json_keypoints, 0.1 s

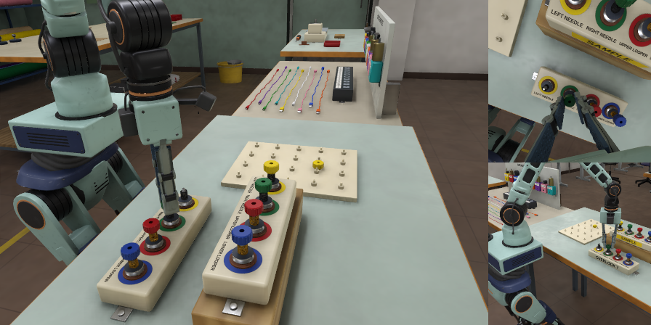R 385 -264 951, 0 1 -100, 62 -78 -1, 25. Base. Camera 661 -720 1277, -26 85 -46, 96 27 -3
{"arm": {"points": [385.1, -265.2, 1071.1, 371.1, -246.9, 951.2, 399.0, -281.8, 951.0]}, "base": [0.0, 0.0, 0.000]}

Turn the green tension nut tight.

{"arm": {"points": [384.6, -263.8, 1071.2, 380.7, -243.5, 951.1, 388.8, -284.7, 951.2]}}
